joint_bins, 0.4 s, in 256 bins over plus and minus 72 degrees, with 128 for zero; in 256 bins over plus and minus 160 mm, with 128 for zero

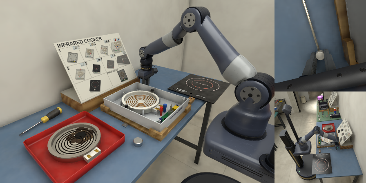R joints 8 56 63 0 61 -8, 619 -74 0, -1 0 -100, 0 100 0, 21. Torso joints 461. Base. Camera 41 719 466, 57 -69 -45, -77 -63 0

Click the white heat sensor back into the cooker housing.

128 121 126 128 137 128 0 128 128 128 128
